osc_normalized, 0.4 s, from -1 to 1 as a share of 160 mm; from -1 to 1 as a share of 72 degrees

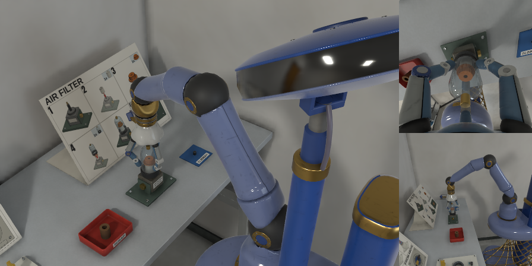R 522 -96 109, -1 1 -100, -72 -70 0, 44, tips 0 -31 146, 28 15 146, -25 15 146. Base. Camera -275 736 1138, 46 -63 -63, -81 -59 0

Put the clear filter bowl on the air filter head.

[0.004, 0.001, 0.004, -0.006, 0.005, -0.665, 0.58, 0.000, 0.000, 0.000, 0.000, 0.000, 0.000, 0.000, 0.000, 0.000, 0.000, 0.000, 0.000]
